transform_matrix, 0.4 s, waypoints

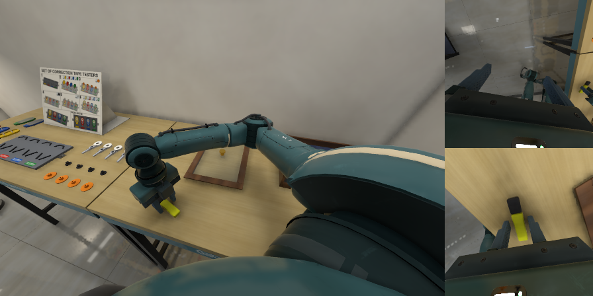R 391 -68 21, 0 0 -100, 27 -96 0, 37. L 425 445 287, 0 0 -100, 22 -98 0, 110. Base. Head -38 39. Camera 96 -53 435, 61 -48 -64, -62 -78 0
right matrix: 0.964 0.267 0.001 0.391 0.267 -0.964 -0.001 -0.068 0.000 0.002 -1.000 0.021; gripper: 0.037
left matrix: 0.976 0.216 -0.004 0.425 0.216 -0.976 0.001 0.445 -0.003 -0.001 -1.000 0.287; gripper: 0.110
base: 0.000 0.000 0.000
head: -0.668 0.689

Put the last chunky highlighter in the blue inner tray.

right matrix: 0.965 0.263 0.002 0.391 0.263 -0.965 0.002 -0.068 0.003 -0.001 -1.000 0.018; gripper: 0.015
left matrix: 0.977 0.215 -0.004 0.425 0.215 -0.977 0.002 0.445 -0.004 -0.002 -1.000 0.287
head: -0.670 0.689
